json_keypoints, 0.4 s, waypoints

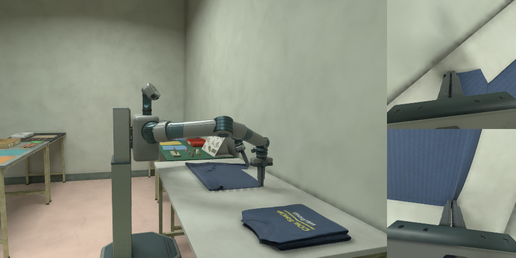R 712 -380 15, 0 0 -100, 100 0 0, 5. L 857 89 18, 35 -22 -91, -54 -84 0, 4. Base. Camera -89 -1793 520, 25 96 -11, 97 -25 1
{"right": {"points": [711.7, -380.2, 134.6, 699.6, -380.2, 14.6, 724.5, -380.3, 14.6]}, "left": {"points": [815.1, 115.7, 127.4, 850.3, 79.2, 17.9, 863.2, 99.3, 18.0]}, "base": [0.0, 0.0, 0.000]}

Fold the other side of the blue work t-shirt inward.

{"right": {"points": [706.1, -380.8, 131.3, 693.7, -380.7, 11.3, 718.8, -380.7, 11.3]}, "left": {"points": [813.7, 113.5, 124.3, 848.5, 76.9, 14.8, 861.6, 97.2, 14.8]}, "base": [-0.2, 0.0, 0.000]}
